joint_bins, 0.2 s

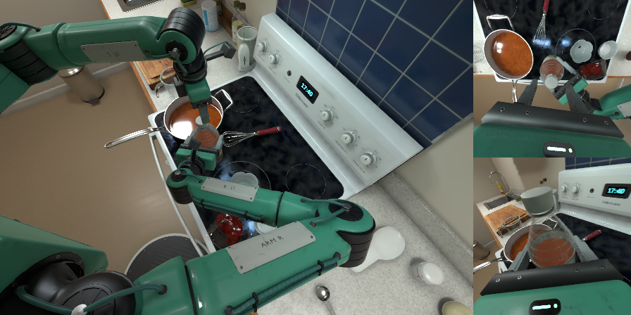R joints 64 53 -105 135 -18 -79 -80, 529 -186 213, 94 8 -34, 8 -100 -1, 83. L joints 92 -9 -81 75 -92 100 -151, 529 -195 355, 1 1 -100, -82 -58 -1, 60. Torso joints 853. Camera 189 -406 823, 43 16 -89, 28 -96 -3

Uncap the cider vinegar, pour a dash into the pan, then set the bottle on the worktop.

128 128 128 128 128 128 128 169 128 127 128 126 128 128 127 138 128
